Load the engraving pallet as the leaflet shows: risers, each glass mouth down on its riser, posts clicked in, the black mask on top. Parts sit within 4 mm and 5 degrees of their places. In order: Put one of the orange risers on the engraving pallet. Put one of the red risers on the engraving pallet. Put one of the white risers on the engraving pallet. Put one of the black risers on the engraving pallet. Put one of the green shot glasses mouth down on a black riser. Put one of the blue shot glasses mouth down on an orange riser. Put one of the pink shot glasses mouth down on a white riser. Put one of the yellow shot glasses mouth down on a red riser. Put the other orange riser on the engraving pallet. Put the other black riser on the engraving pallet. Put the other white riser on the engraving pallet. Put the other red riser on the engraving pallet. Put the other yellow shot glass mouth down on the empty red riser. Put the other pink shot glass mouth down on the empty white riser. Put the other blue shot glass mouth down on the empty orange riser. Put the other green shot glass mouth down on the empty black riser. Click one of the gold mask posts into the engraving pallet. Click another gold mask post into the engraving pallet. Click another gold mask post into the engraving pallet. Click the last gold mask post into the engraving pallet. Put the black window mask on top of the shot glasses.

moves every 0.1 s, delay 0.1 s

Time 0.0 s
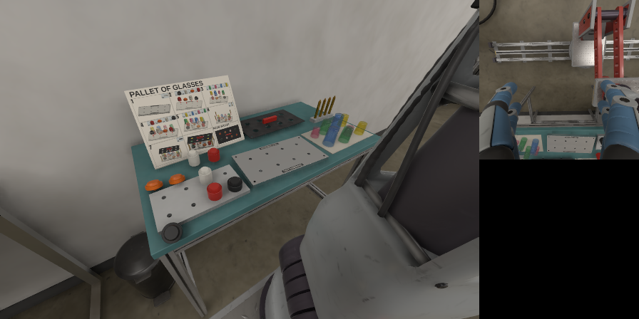C539 R637534272500600500414500449126t518426647i518574647m482574647r482426647e543470270

hold
R496501508500498500500t500504500i500496500m500496500r500504500
R491504519499494499500t500507500i500493500m500493500r500507500
R482507535498489499500t500510500i500491500m500491500r500509500
R474510549498484500500t500510500i500490500m500490500r500510500
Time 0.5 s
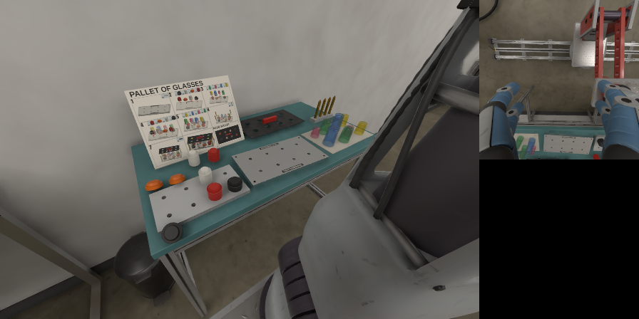C539 R634535278501600499418500443120t518432647i518568647m482568647r482432647e541469270

R469512556497482500500t500508500i500490500m500490500r500510500
R466513557497481500500t500506500i500490500m500490500r500510500
R464513557498480500500t500505500i500489500m500489500r500511500
R463513556498479500500t500506500i500489500m500489500r500511500
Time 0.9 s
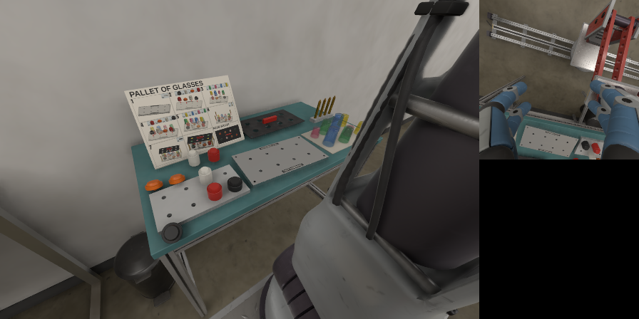C539 R621540301502600494436497423096t518443647i518555647m482555647r482445647e533469270

R461514554497479501500t500507500i500489500m500489500r500511500
R459514553497479502500t500508500i500489500m500489500r500511500
R457514552497478502500t500508500i500489500m500489500r500511500
R454515550497478502500t500508500i500496500m500496500r500504500
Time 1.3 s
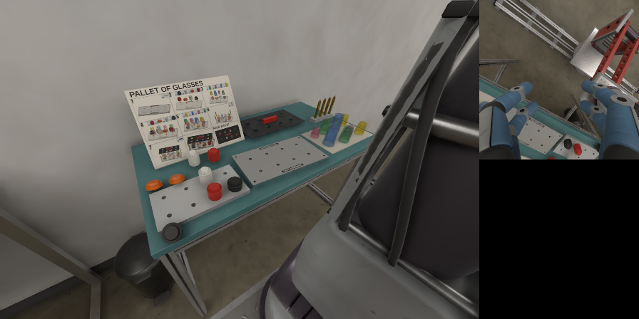C539 R603546325504599489464491407074t518452647i518541647m482541647r482459647e531469269

R452515548497478502500t500508500i500495500m500495500r500505500
R451515546496477503500t500508500
R449516543496477504500t500504500
R447516540496477504500t500501499
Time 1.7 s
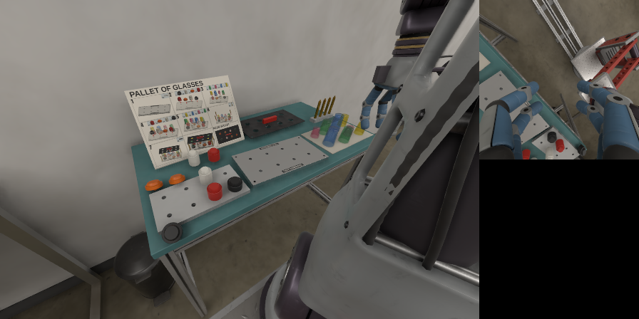C539 R582553345506599484497484401058t518462647i518536647m482536647r482464647e535469273

R445516537496476504500t500506499i500490498m500490498r500510498
R443516536496476504500t500502500i500500499m500500499r500500499
R441516533495477505500t500501500i500502500m500502500r500498500
R439516529495477505500
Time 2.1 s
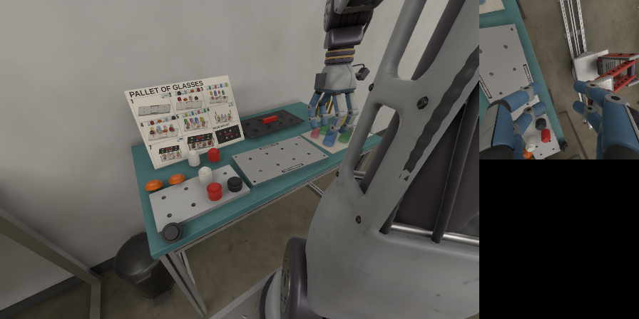C539 R558559361508598479532478408050t518465646i518532646m482532646r482468646e536470283

R438517525495477505500
R437516522495477506500
R436516519494477506500
R435516516494477506500
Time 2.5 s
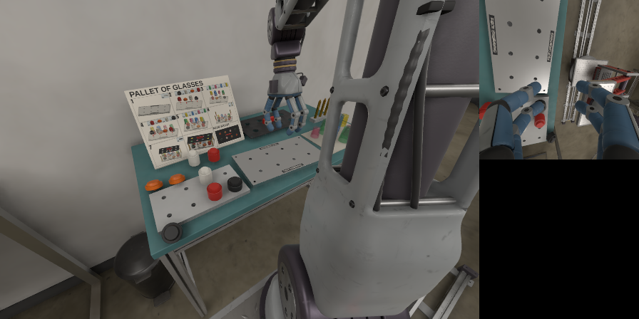C539 R531566371510596474563474427054t518465646i518534647m482534647r482465647e532473297

R434516513495477507500
R434516509495478507500
R434515506494479507500
R433515503494479507500
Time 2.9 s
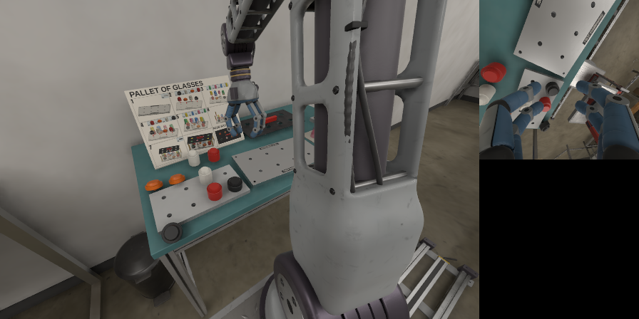C539 R503573375512595470586475455054t518465646i518535647m482534647r482465647e522477309

R433515500494479507500
R432515498494480507500
R433515495494481508500
R434514493494481508500
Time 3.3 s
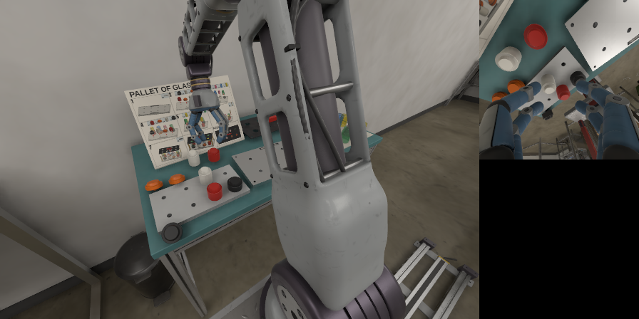C539 R473579374513593465597481486054t518465646i518535647m482535647r482465647e508484318

R434514491494481508500
R434515488494482507500
R435516486494483507500
R437517485495484508500
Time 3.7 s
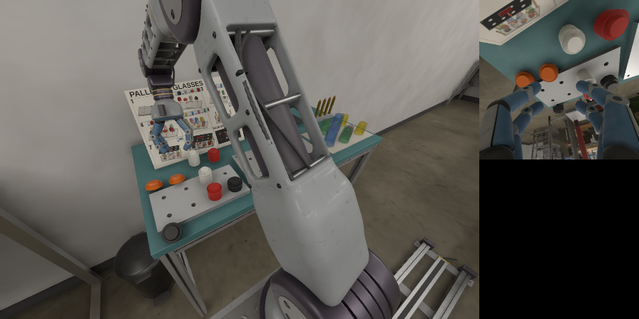C539 R445585369515591460598491515054t518465646i518535647m482535647r482465647e492494324

R449517487496487507500
R468518491497492504500
R485515496498496502500
R495509499
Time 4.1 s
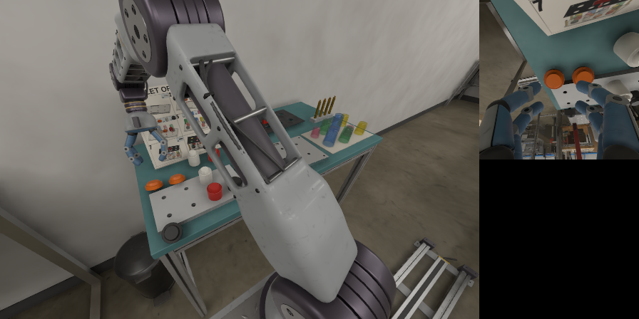C539 R426593364515589458595499532054t518465646i518535647m482535647r482465647e479504327

R499505501
hold
R500501500
hold
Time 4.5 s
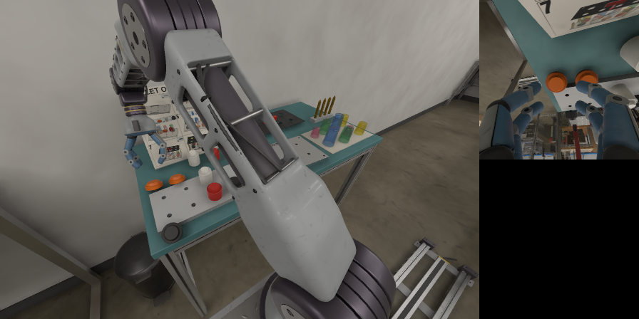C539 R425595364515589458595500533054t518465646i518535647m482535647r482465647e477505328

hold
R500500499
R498501496t500502500i500497500m500497500r500503500
R497502493t500507499i500490498m500490498r500510498
R498506492t500502500i500497500m500497500r500503500
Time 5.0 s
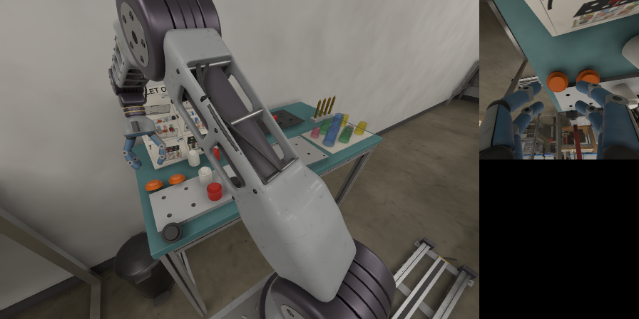C539 R425595363515589457595500533051t518466646i518533647m482533647r482467647e477505327

R501511493t500499500i500503500m500503500r500497500
R502519491t500497501i500505501m500505501r500495501
R504524488
R504526487
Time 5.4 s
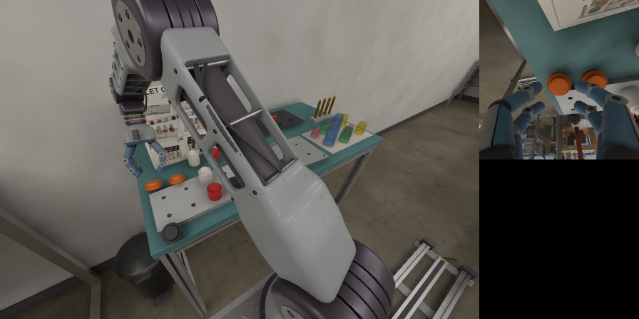C539 R425601359515589457595500532050t518466647i518533646m482533646r482467646e477505326

R504524489
R503519492
R502511495
R501505497
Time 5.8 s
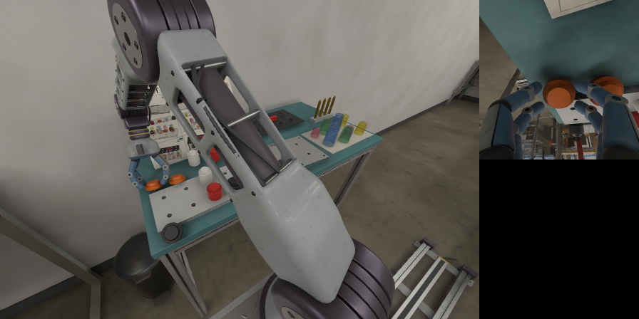C539 R427611355515589457595500533051t518466647i518533647m482533647r482467647e476505326

hold
R500500500
hold
Rt500502500i500498500m500498500r500502500
Rt500505500i500495500m500495500r500505500
Rt500505500
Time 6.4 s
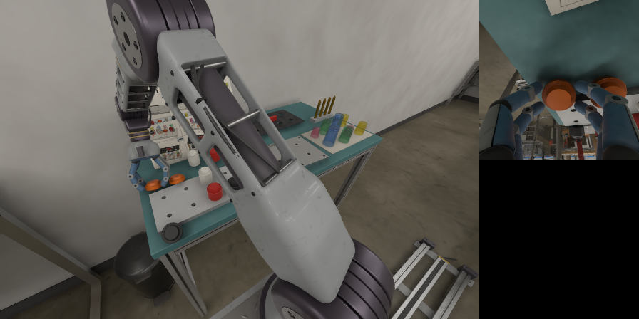C539 R427611354515589458595500533049t518467647i518532647m482532647r482468647e476505326

Rt500504499i500495499m500495499r500505499
Rt500514496i500480494m500481494r500519494
Rt500524491i500466487m500467487r500533487
R500499500t500527490i500463484m500464485r500536485
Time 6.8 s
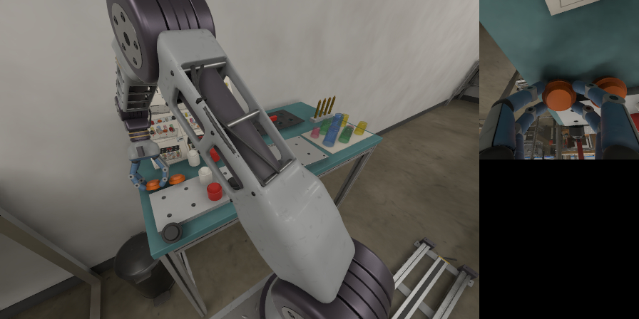C539 R427611354515589458595500532040t519472646i518528646m482527646r482473646e476505326

R500493500t500523492i500468487m500469488r500532487
R501485501t499519494i500472490m500474491r500528490
R505471502501500501500t499514496i500478493m500480494r500522493
R511462505501499501500t498507498i500487497m500489497r500513497
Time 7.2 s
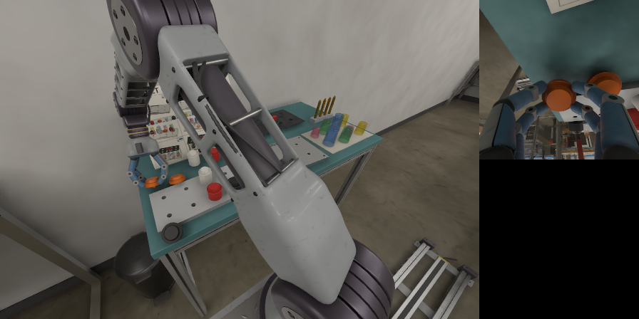C539 R427607355515589458595500532037t520474646i518527646m482526646r482473646e476504325

R525461510502497502500t499506499i500489498m500490498r500511498
R537470515504496503500i500489497m500491498r500510498
R546480518505496503500t499507498i500487497m500490498r500512497
R549492520505495503500i500487496m500489497
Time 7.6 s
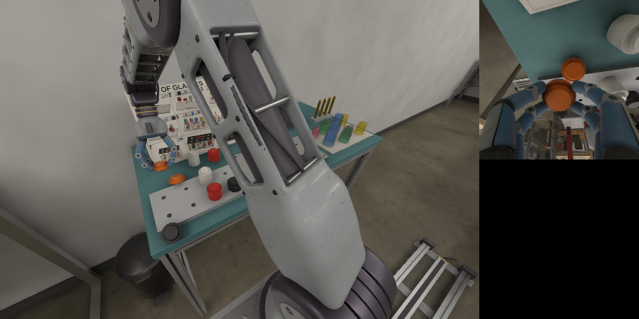C539 R439592360512592463593502537039t519473646i518528646m482526646r482472646e487494321

R550499521505495504500t499506498i500490497m500492498r500510497
R551502521506495504500i501489497
R551504521506495503500t499507498i501488497m501491498r501512497
R551504520506495503500t499509498i501485496m501487497r501516496
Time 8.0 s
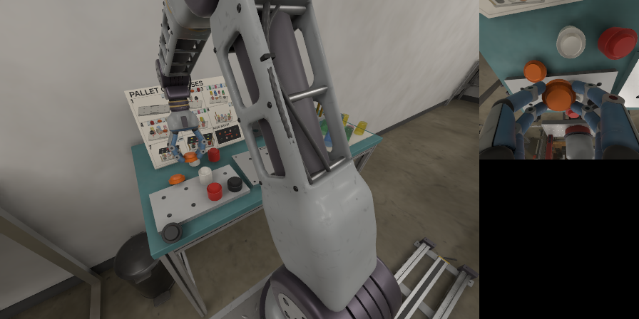C539 R462592369509595471590505543039t519472646i518528646m482526646r482472646e500487319

R551505521506494503500t499512496i501481494m501483495r501519494
R551504521506494503500t499513496m501482494
R551505521506495502500
R551505520507495502500t499512497r501518495
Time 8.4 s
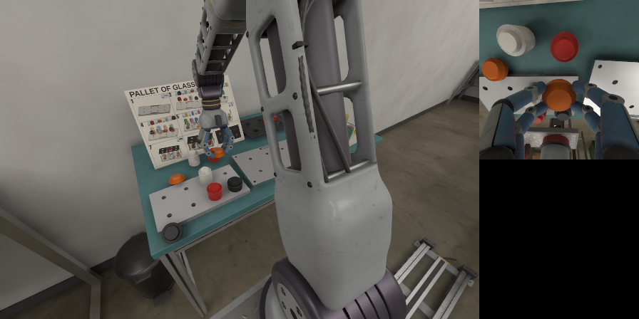C539 R484594379506598480586505551039t519473646i518527646m482527646r482473646e511483318

R551505521507495502500
R551504521506495502500
R550505521506494502500
R551506520506494502500i501482495m501483495r501518495
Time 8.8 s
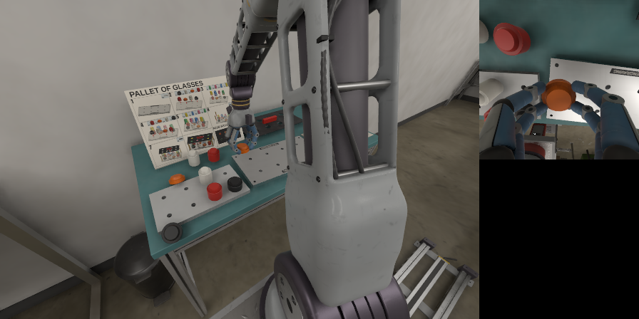C539 R506596388503599489581504558039t519473646i518527646m482526646r482473646e521482318

R551507520507495502500
R548510520506495502500
R535512515505496501500
R521514509503498500500t499511497i501483495m501484495r501517495
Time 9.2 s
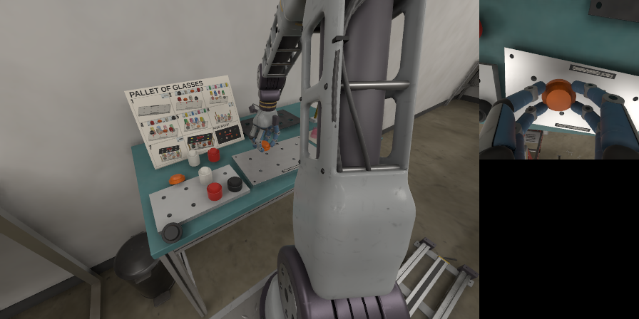C539 R527600397500600498576501564039t519473646i518527646m482526646r482473646e530482321

R509511503
R502508501
R500503500
R500502500t499512497i501482495m501483495r501518495
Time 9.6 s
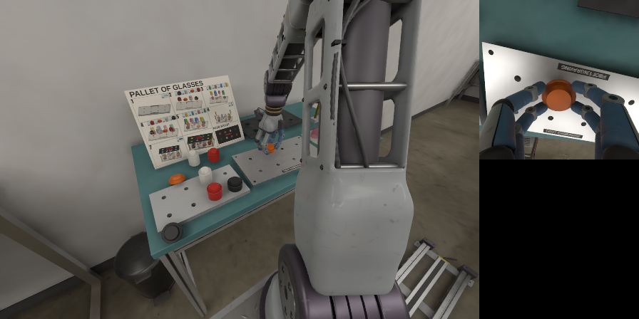C539 R531605399500600500576500565039t519472646i518527646m482526646r482473646e532484324

hold
hold
hold
R498501501i501483495m501484496r501517495
R497502501
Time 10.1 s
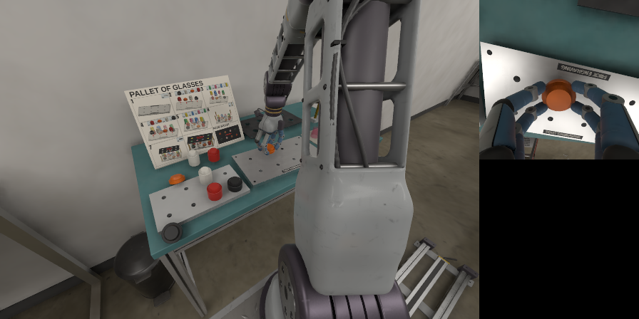C539 R531605399500600500576500565039t519472646i518527646m482526646r482473646e532484324

R498504501
R500505501
R500507500t499510497i501484495m501485495r501516495
R500508500i501484495m501485495r501516495
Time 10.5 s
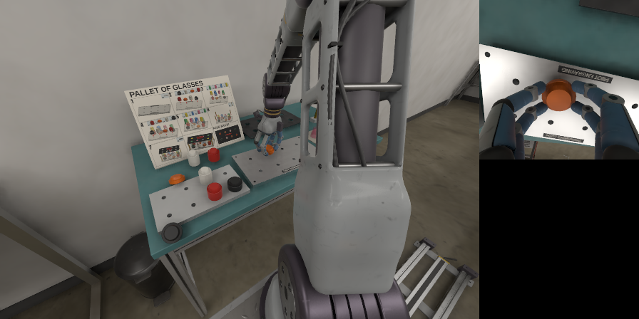C539 R530607399500600500576500565039t519473646i518527646m482527646r482473646e532485325

R500508500i501484496m501485496r501516496
R500507500t499512497i501483495m501484496r501518495
Ri501481494m501483495r501519494
Ri501481495m501483495r501518495
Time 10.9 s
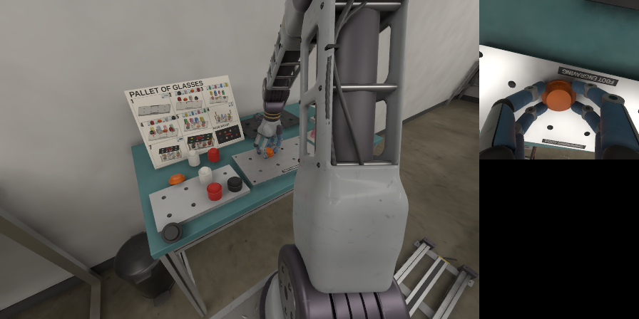C539 R530610399500600500576500565039t519473646i518527646m482527646r482473646e532486327

Ri501482495m501483495r501518495
Ri501482495m501484495r501517495
Rt500509498i501487497m501488497r501513497
Rt500503499i500495499m500496499r500505499
R500500500t500499500i500501500m500501500r500499500
hold
R500499500t500499500
R500496500i500501500m500501500r500499500
R498490500500499500500t500497500i500503500m500503500r500497500
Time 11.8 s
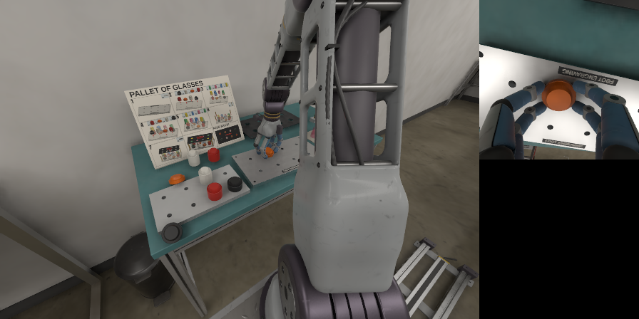C539 R530609399500600500576500565043t519470646i518529646m482528646r482471646e532486327

R491477499500497500500t499493500i500507500m500508500r500493500
R481466498500495500500t499492500i500508500m500509500r500492500
R465471496500491500500t500495500i500505500m500506500
R452484495500487500500r500497500
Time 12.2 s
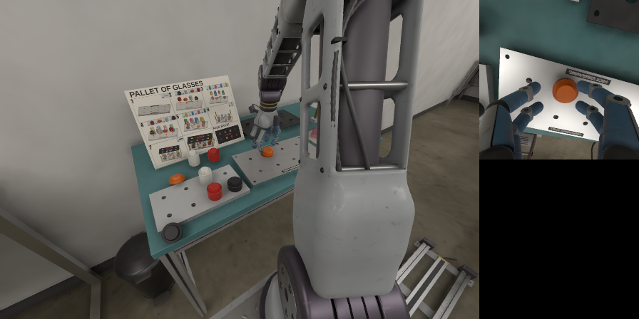C539 R524599398500600500572500570057t518463646i518536646m482536646r482464646e530483322

R446492494500485500500
R446494494500485501500
R446495494500485501500
R445495494500485500500
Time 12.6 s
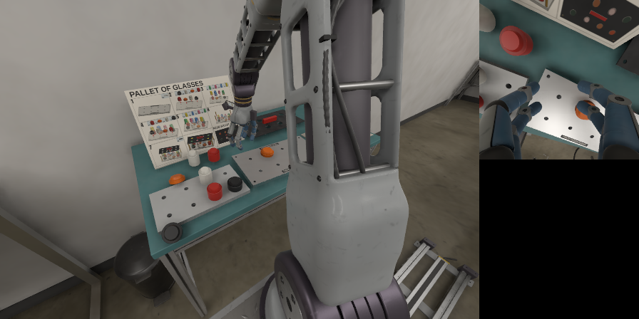C539 R501595396500600500555500584058t519462646i518537646m482537646r482463646e522481318

R445495494500485500500
R448498494499486501500
R463505496499490501500
R479512498500494501500
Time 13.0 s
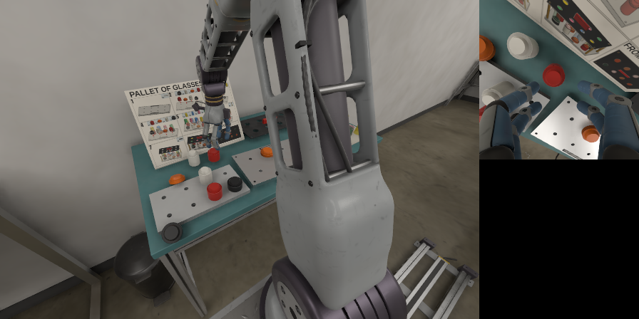C539 R478594393500600500536500593058t519462646i518537646m482537646r482462646e512483318

R491512499
R497508500
R500504500500500500500
hold
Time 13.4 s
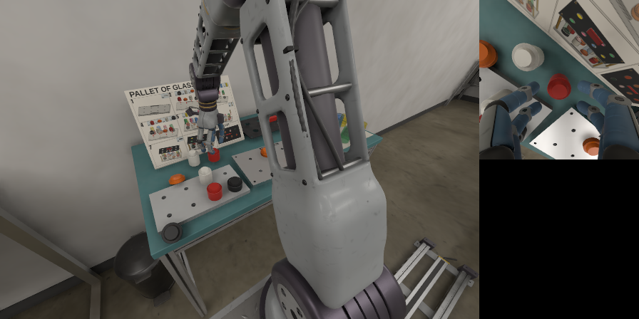C539 R474598393500600500532500595058t519462646i518537646m482537646r482462646e509485320

R500501500
hold
hold
hold
R500506500t500503500i500497500m500497500r500503500
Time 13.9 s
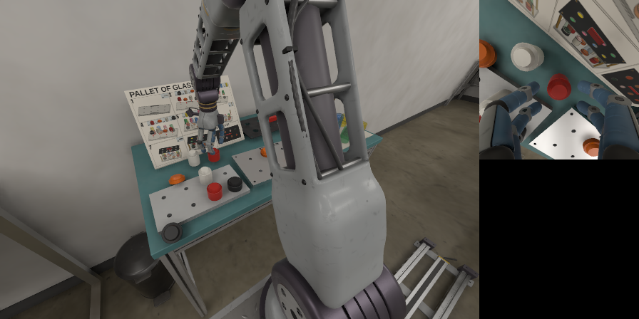C539 R474598393500600500532500595058t519462646i518537646m482537646r482462646e509485321

R500513500t500507500i500493500m500493500r500507500
R500516501t500510500i500490500m500490500r500510500
R500515501t500510500i500489500m500489500r500511500
R500513500t500503500i500495500m500496500r500505500
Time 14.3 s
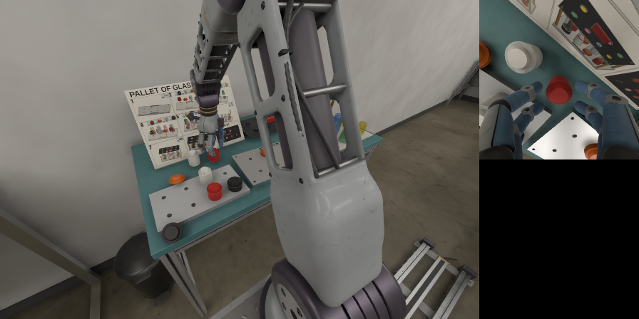C539 R474603393500600500532500595046t519469646i518531646m482531646r482468646e508486323

R500508499t500514496i500480494m500480494r500520494
R500503499t500502500i500499500m500499500r500501500
R500501500t500501500i500497500m500498500r500504500
Rt499514495i500478492m500480493r500522492
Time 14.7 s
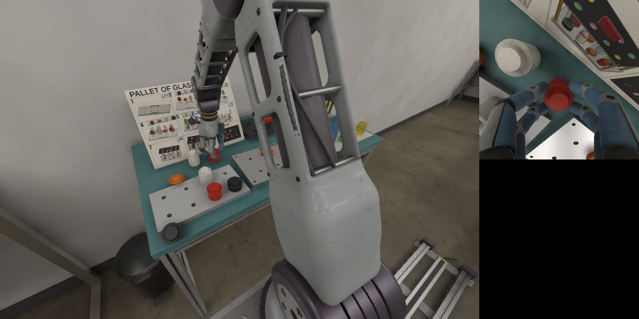C539 R474606393500600500532500595032t519476646i518524646m482524645r482476646e507488324

Rt499527488i500461480m500462481r500539480
Rt500531485i500456474m500458476r500544475
Rt500528487i500460477m500461479r500541477
R500499500t499525488i500463480m500464481r500538480
R500494500t499522490i500466483m500467484r500534483
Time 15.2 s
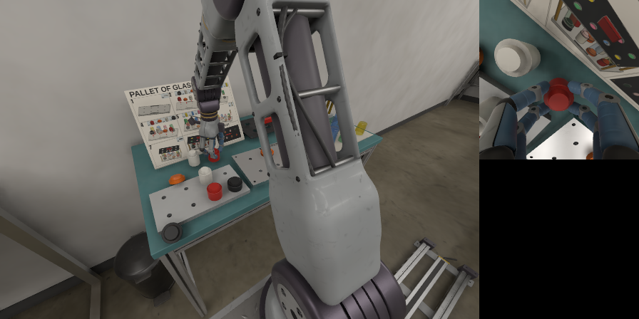C539 R474606393500600500532500595026t520479645i518521645m482521645r482478645e507488324

R501487500t499520492i500468485m500470486r500532485
R507477500t499519492i500469486m500471487r500531486
R517470499t499518493i500470487m500472488r500530487
R531474497i500471487m500473488r500529487
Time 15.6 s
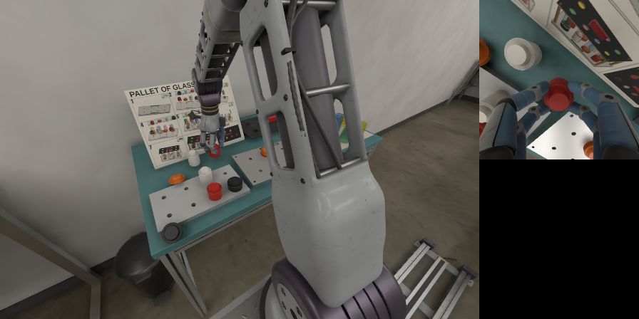C539 R477599393500600500532500595027t520479645i518521645m482521645r482478645e509486322

R543484497t499517493
R549494496i500472488m500474489r500528488
R551500496
R550505496t499517494i500473488
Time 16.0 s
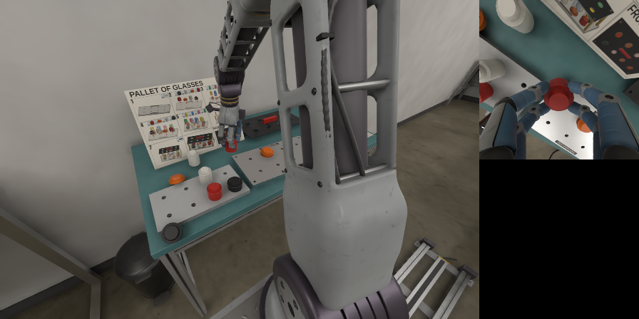C539 R495594391500600500532500595027t520479645i518521645m482521645r482478645e518480315

R545508497
R529511498
R514513499t498516494m501475490r501527489
R504510500i501474489m501476490r501526489
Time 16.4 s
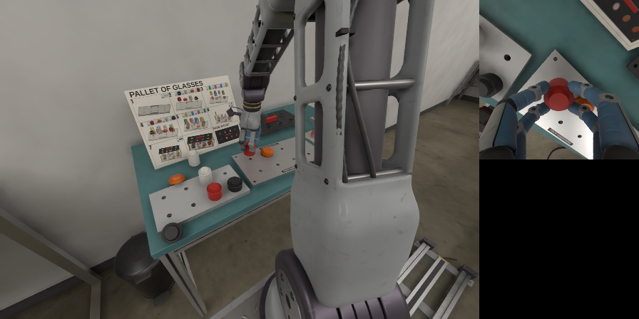C539 R511598390499600500532500595027t520478645i518521645m482521645r482478645e525479314

R501506500t499515494i501475490m501477491r501525490
R500503500m501477491r501525490
Ri501476490m501477491
R500500500i501476490m501477491
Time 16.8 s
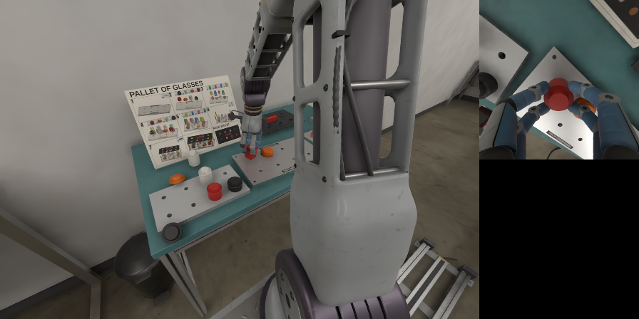C539 R512600390500600500532500595027t519478645i518521646m482521645r482478646e525480316

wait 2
R500504500
R500509500
R500511500
R500508500
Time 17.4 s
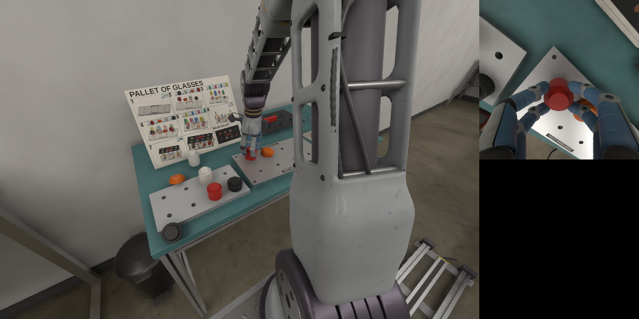C539 R512603390500600500532500595027t519478645i518521646m482521645r482478646e525481317

R500505500
hold
R500500500
hold
Rt499511496i501481493m501483494r501519493
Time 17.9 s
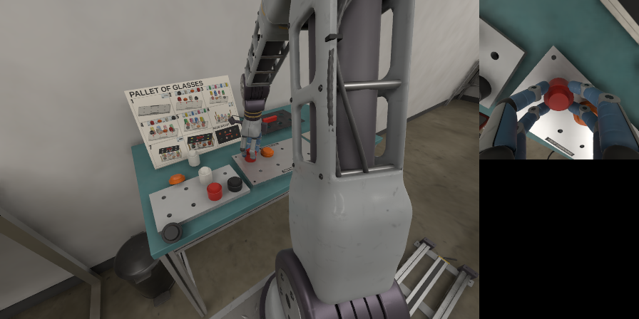C539 R512605390500600500532500595028t519478645i518521646m482521645r482477646e525481319

Rt500504499i500493498m500494498r500507498
R500499500t500499500i500501500m500500501r500500501
Rm500501500r500499500
R500498500
R500495500t500499500i500500499
R498490500t500497500i500502500m500502500r500498500
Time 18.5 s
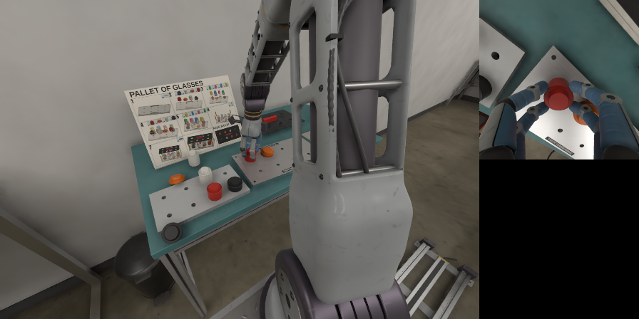C539 R512604390500600500532500595032t520476646i518524646m482524646r482475646e525481318

R491477499t499492500i500508500m500508500r500493500
R480466498t499488500i500512500m500513500r500489500
R465470497t499492500i500510500m500509500r500491500
R453482497t500497501i500505501m500505501r500496501
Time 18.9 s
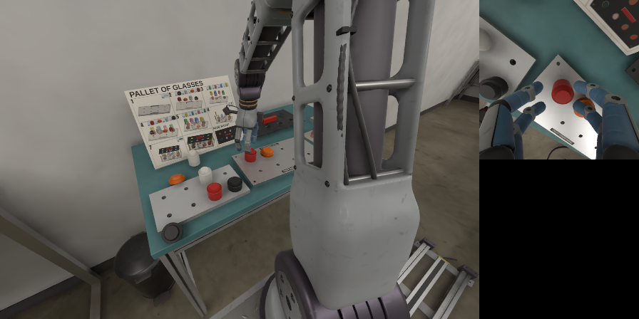C539 R506593390500600500532500595051t519466646i518533646m482533646r482467646e524479313

R447491496t500500501i500501501m500501501
R445495495
R444499496
R445501496
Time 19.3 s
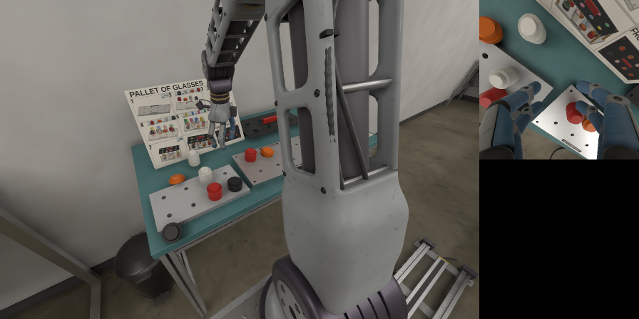C539 R483589388501600500532500595055t519465647i518535647m482535647r482465647e516479312

R445503496
R447504495
R460509496
R476513498
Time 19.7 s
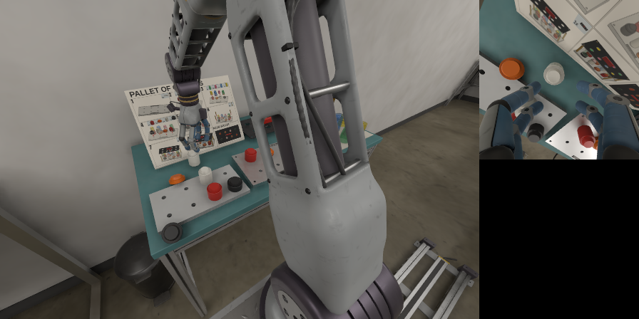C539 R460591386501600500532500595054t519465647i518535647m482535647r482465647e505483315

R490511500
R497507500
R500503500
R500502500
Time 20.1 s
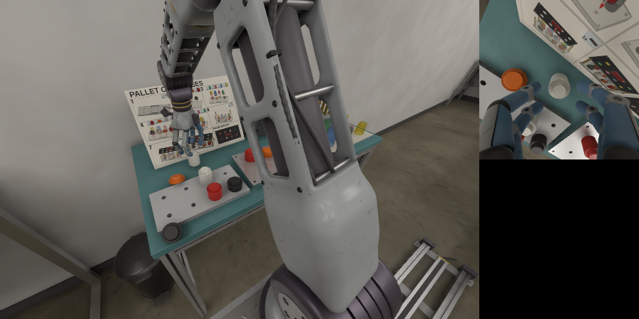C539 R455595385500600500532500595054t519465647i518535647m482535647r482465647e501486317

hold
hold
hold
R501510500t500504500i500496500m500496500r500504500
R501520500t500507500i500493500m500493500r500508500
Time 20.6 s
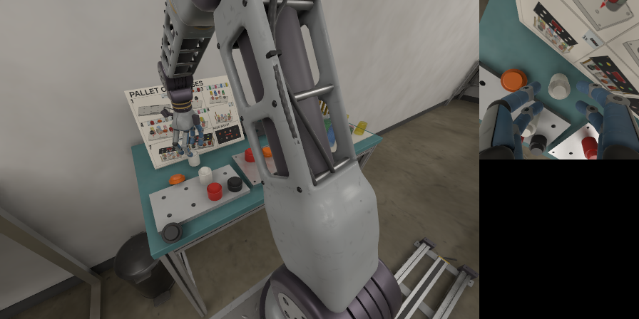C539 R455596386500600500532500595054t519465647i518535647m482535647r482465647e501486317

R500521500t500510500i500490500m500490500r500510500
R500514500t500511500i500489500m500489500r500511500
R500507500t500505500i500495500m500495500r500506500
Rt500504500i500495500m500495500r500505500
